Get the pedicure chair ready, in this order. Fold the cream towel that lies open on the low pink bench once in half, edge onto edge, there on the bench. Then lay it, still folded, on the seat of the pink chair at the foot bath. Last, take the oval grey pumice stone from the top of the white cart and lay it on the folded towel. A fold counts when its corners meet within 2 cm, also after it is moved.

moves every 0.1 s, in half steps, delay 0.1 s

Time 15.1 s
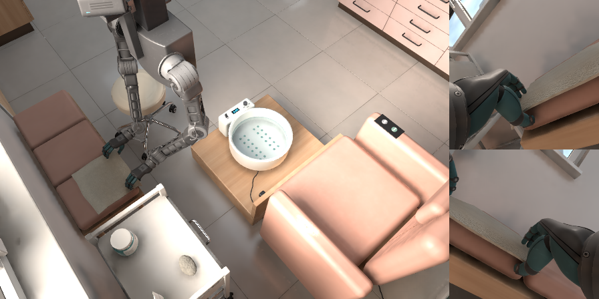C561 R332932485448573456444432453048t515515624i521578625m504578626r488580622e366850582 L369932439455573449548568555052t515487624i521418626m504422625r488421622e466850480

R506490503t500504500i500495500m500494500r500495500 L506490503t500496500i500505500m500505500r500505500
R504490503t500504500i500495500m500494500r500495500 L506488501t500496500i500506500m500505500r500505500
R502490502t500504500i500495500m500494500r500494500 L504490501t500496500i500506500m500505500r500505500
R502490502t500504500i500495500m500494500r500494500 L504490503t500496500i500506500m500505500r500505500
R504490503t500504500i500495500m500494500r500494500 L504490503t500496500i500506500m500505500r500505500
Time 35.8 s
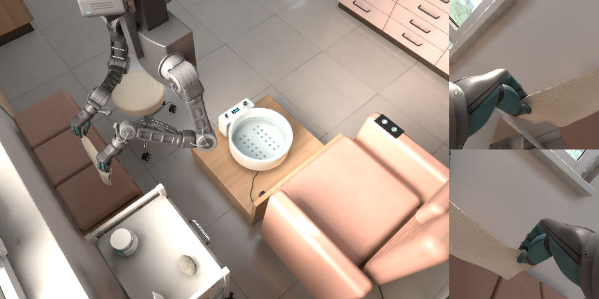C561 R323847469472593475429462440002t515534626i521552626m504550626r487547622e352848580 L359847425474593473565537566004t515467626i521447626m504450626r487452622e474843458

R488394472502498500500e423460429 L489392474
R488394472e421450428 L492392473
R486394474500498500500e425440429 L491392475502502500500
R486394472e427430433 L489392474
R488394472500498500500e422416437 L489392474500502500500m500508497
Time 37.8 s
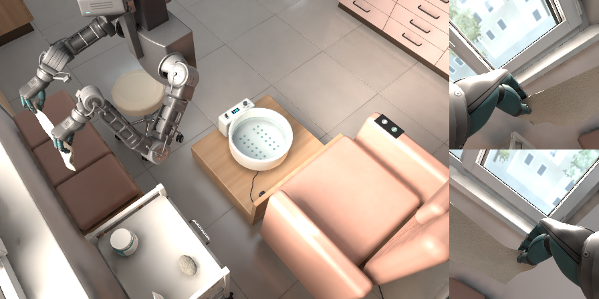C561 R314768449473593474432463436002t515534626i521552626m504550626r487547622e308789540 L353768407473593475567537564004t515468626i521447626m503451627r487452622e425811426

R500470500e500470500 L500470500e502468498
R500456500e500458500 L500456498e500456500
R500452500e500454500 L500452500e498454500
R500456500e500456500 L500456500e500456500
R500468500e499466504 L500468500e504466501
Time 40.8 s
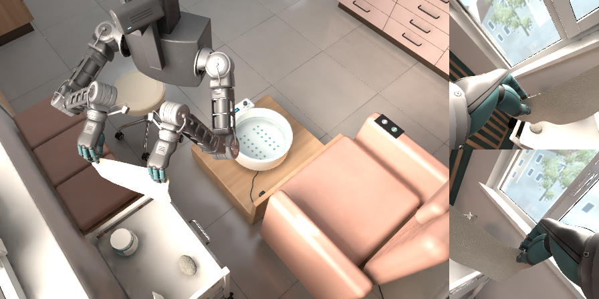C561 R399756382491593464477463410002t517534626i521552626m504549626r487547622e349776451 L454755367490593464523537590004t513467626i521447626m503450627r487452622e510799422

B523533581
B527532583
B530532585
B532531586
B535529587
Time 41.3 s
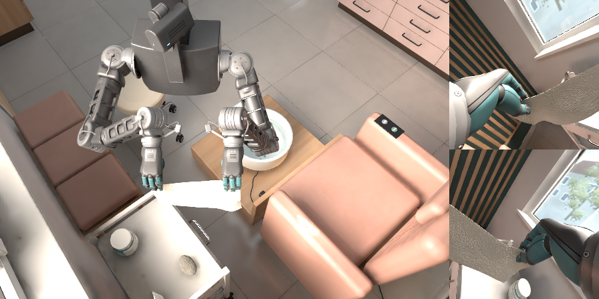C561 R457756358502593463505463407001t517534626i521552626m504548626r487547622e388776408 L514755361502593463495537593004t513467626i521447626m503450627r487452622e550799430

B538527588
B540525588
B541523588
B542520587
B543516587
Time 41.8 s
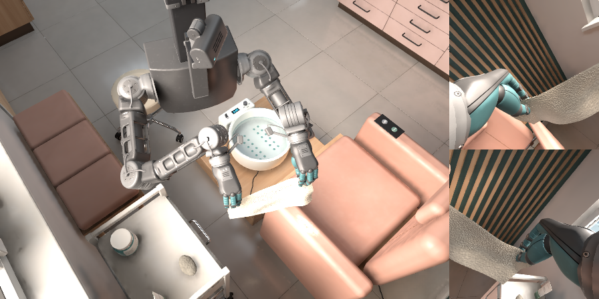C561 R519756347514593466535463414001t518534626i521553626m505548626r487547622e437776371 L572755368514593465465537586004t512467626i521448626m503450627r487452622e584799444

B542513586
B541510584
Lt505477493 B540507582
B539504580
B537502578
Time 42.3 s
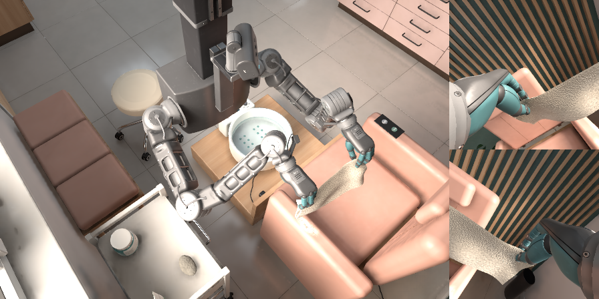C561 R573756351524593472560463429001t519535626i521553626m505548626r487547622e487776348 L617755387524593471440537571004t511467626i521448626m503450627r487452622e603799463

B535500576
B532498573
B529496569
B526495565
B523494562
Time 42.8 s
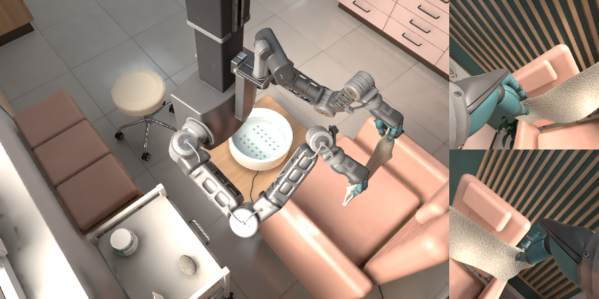C561 R609756363530593479575463446000t519535626i521553626m505548626r487547622e521776340 L642755409530593478424537554004t511467626i521448626m503450627r487452622e610799477

B521494559
B519494554
B516494549
B513494545
B511495541
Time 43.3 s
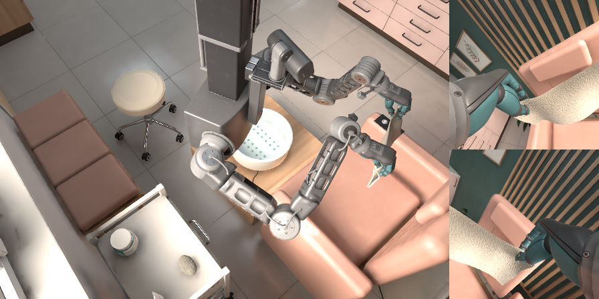C561 R632756380534593486585463463000t519535626i521553626m505547626r487547622e551776338 L655755432534593485415537537004t510467626i521448626m503450627r487452622e609799492

B510495536
B508496530
B506496525
R498500499 B504497520
B503498515
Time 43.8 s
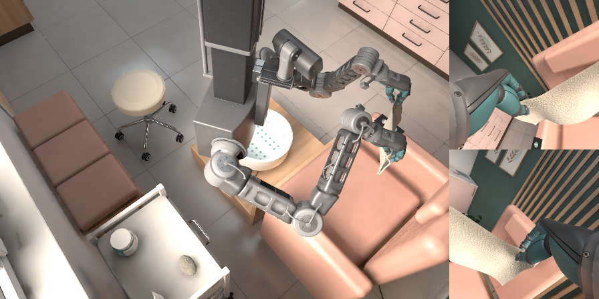C561 R643756394536593490589463475000t520535626i521553626m505547626r487547622e569776342 L659755448536593490411537525004t510467626i521448626m503450627r487452622e605799501

Li499510496 B502499509
hold
hold
hold
hold
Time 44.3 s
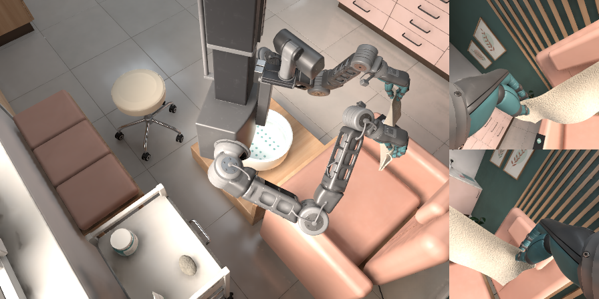C561 R644756396536593491590463477000t520535626i521553626m505547625r487547622e571776342 L659755451536593490410537523004t510467626i522448626m503450627r487452622e604799503

hold
hold
hold
L500500500
hold
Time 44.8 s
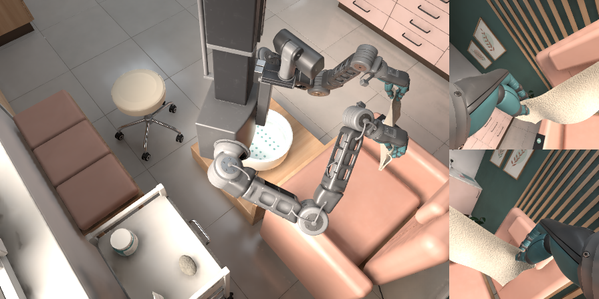C561 R644756396536593491590463477000t520535626i521553626m505547625r487547622e571776342 L659755451536593491410537523004t510467626i522448626m503450627r487452622e604799503

hold
hold
hold
hold
hold
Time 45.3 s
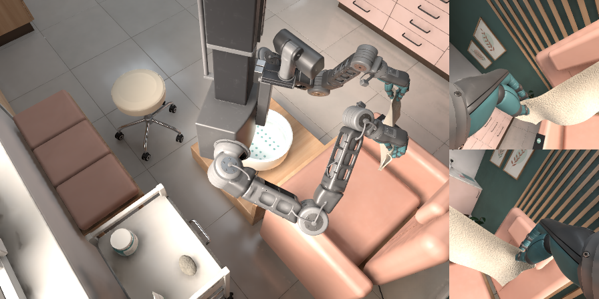C561 R644756396536593491590463477000t520535626i521553626m505547625r487547622e571776342 L659755451536593491410537523004t510467626i522448626m503450627r487452622e604799503

hold
R498512499500502500500 L503512497500502500500
R498526499498504499500 L507526495500504500500
R498550496498508499500 L512550492498508499500
R497570495498512496500 L517572486498512496500
R495592493498514496500 L521592481498514496500
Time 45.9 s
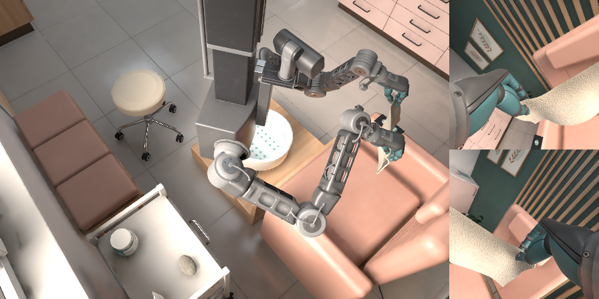C561 R644765395537592488588461472000t520535626i521553626m505547626r487547622e568782341 L662765449536592488412538528003t510467626i522448626m503450627r487452622e599806505

R495602490498516496500 L525602479495516496500
R496606492495518496500e474546491 L528608479495518496500
R496608492495518496500e474542494 L529610478497518495500
R495608493498518496500e473544498 L528608476497518495500
R494608492498518496500e473546504 L527608478497518495500
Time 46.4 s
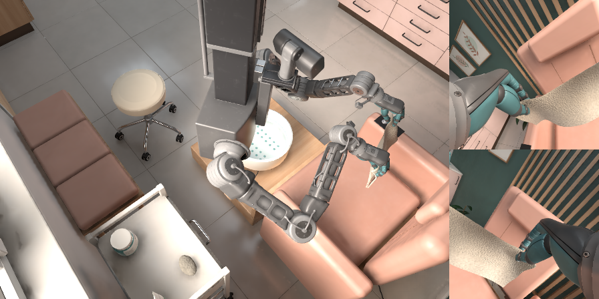C561 R643794393538591480581457459000t519535626i521553626m505548626r487547622e561795339 L669793442537591480419542540003t511467626i522448626m503450627r487452622e584819512

R496606492495518496500e476542506 L527608478497518495500
R498606493495516496500e478540510 L528608476495518496500
R500606494497516495500e480538514 L528606476495518496500
R498608496498518496500e480538520 L526606475497518495500
R498606496498518496500e484536525 L525608474498518496500
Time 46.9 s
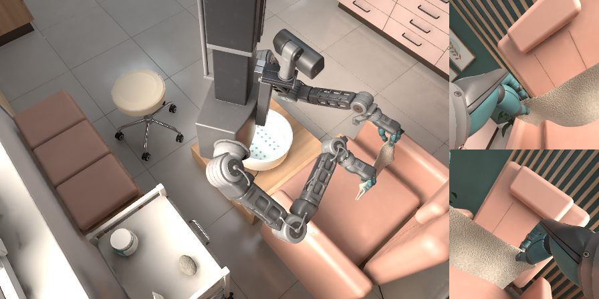C561 R643822390537588471571453448001t519535626i522554626m505548626r487547622e555806342 L676822436537588471428547552003t511467626i522448626m503449628r487452622e575825514

R498606496497518495500e485534530 L526606472498518496500
R500606497497518495500e486532535 L526606472497518495500
R500606497495516496500e488532539 L526606472497518495500
R500604497497516497500e489530543 L525606474495518496500
R500604497498516496500e491528548 L524604478495516496500
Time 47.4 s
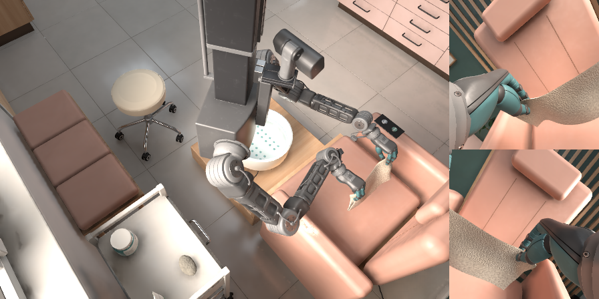C561 R642851389535586463560449439001t518535626i522554626m505548626r487547622e552815352 L683851428534586463440550562003t512467626i522448626m503449628r487452622e579822513

R499598502498514496500e493522549 L519598487498512496500
R493594505500510497500e493520549 L511594493500510497500
R488586511502506501500e491518545 L499586502500506500500
R484578515503504503500e490516539 L489578509503504503500
R480570520506502505500 L484572518507502504500
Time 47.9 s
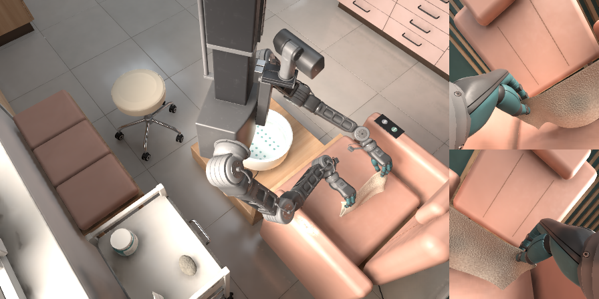C561 R641874390532586460554448434001t518535626i522554626m504548626r487547622e550819363 L685873426532586460445552566004t512467626i522447626m503449628r487452622e583821506

R481562523511500509500 L482564524512500508500
R480556527517500514500 L480556527515500513500
R477550527523500517500 L478550529521500518500
R474546531526500519500 L477544530524500521500
R474542531524500521500 L476540532526500519500
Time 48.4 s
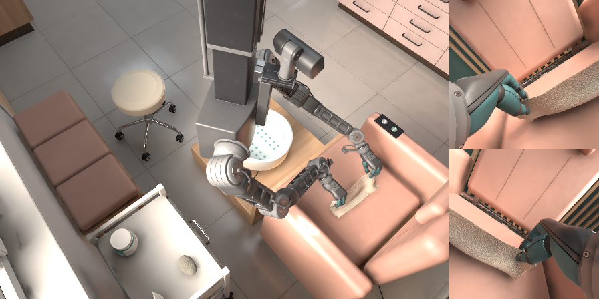C561 R635890398522593473559464427001t518535626i522553626m505548626r487547622e547823370 L679890433522594473441535572004t512467626i522448626m503450627r487452622e583822506

R476536532523500519500 L474538533524500518500
R474532531520500517500 L474534533521500518500
R474528531517500514500 L476528532517500514500
R475524529514500512500 L477524530514500512500
R478520526512500510500e497500503 L478522529512500510500
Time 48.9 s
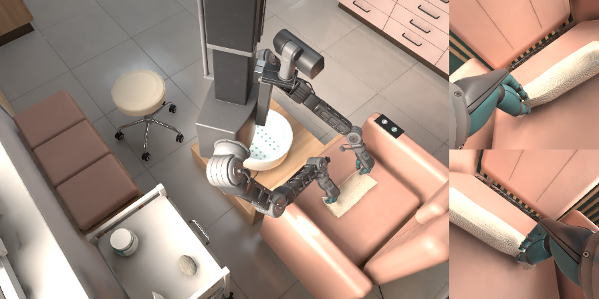C561 R628899407508599491562488423001t518535626i521553626m505548626r487547622e544825372 L672899442508599491437512577003t513467626i522448626m503450627r487452622e584819510

R481518523509500508500e504496498 L481516523509502508500
R486512514506500505500e508494496 L486512517506502505500
R489508509505500504500e505496497 L491510511505500504500
Re504498498 L495506506
hold
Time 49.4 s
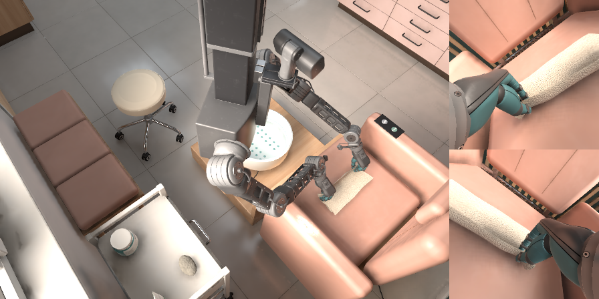C561 R624902412502600497563496422001t518534626i521552626m505548626r487547622e544824372 L668902447503600497437504578003t515467626i522448626m503451627r488453622e584819513

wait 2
Rt498519493i499492497m500497498r500502500 Lt502480493i498507497m501504497r500498500
R499502502t497506497i500504500m499509500r500508500 L497502503t501493497i499495500m501493499r500492500
Rt497491498i500517501m499519501r499519501 Lt501508498i500482500m500482499r499481501
Rt497485498i499519500m500521500r500520500 Lt500515499i500480500m501479500r500479500
Rt498483500i499517499m500514499r501513500 Lt499517500i500483499m501484500
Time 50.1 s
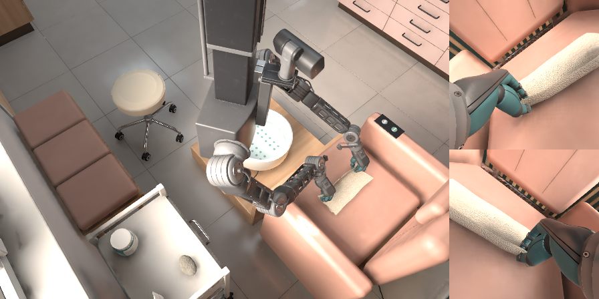C561 R623903412502600497563497422015t516532625i521562627m504561626r486560622e544825372 L668903448503600498437503578016t516469624i521437626m503439625r487439622e583819513

Rt499491500m500510499r501510499 L501498496t500509500i500492499m501491500r501490499
R500498500t500497500i500503499r500507500 Lr500494500
Rr500505500
Li500501500
hold
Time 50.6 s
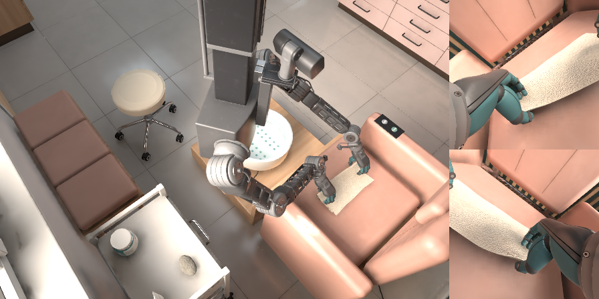C561 R623902412502600497563497422040t515519624i521574625m504575625r487575622e544825372 L668902448502600498437503578041t515481624i521426625m504426626r487425622e584819513

hold
R499500502 L499500502
L497500503
R497500503
R497498503 L497498503
R496494505 L497494503
R495490506 L495490506
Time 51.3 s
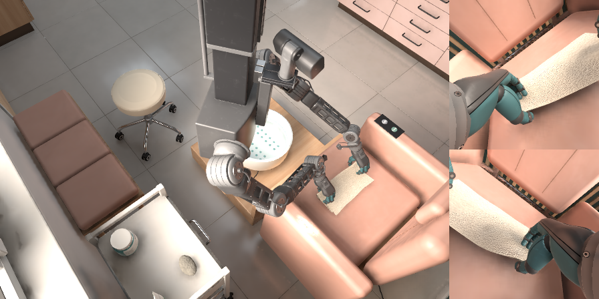C561 R623902412502600497563497422040t515519624i521574625m504575625r487575622e544825372 L668902448502600498437503578041t515481624i521426625m504426626r487425622e583819514

R494488508 L494488508
R494480508 L494478508
R495468506 L495466506
R499448504 L499448504
R502428501 L502430501
